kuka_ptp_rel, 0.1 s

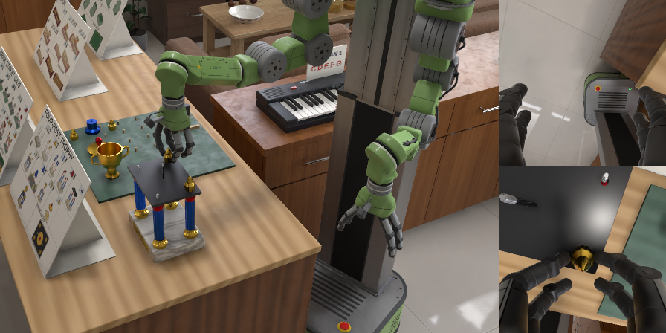R joints 14 -12 87 33 131 133 -147, 516 -305 975, 4 0 -100, -10 -99 0, 27, tips 18 -22 146, 18 21 146, -18 22 146, -18 -22 146. L joints 10 -35 61 87 118 150 -162, 383 252 908, 0 0 -100, 0 -100 0, 126, tips 18 74 147, 18 -74 147, -18 -74 147, -18 74 147. Torso joints 757. Base. Camera 1532 731 1956, -65 -49 -58, -63 78 4

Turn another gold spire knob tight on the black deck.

R: PTP_REL {A1 0.22, A2 -0.09, A3 -0.01, A4 0.11, A5 0.53, A6 -0.12, A7 -1.22}
R: GRIP(23.5)
R: SET_thumb({thumb_x 0.0, thumb_y 3.8, thumb_z 0.5})
R: SET_middle({middle_x 0.0, middle_y -2.4, middle_z 0.5})
R: SET_ring({ring_x 0.0, ring_y 3.9, ring_z 0.4})
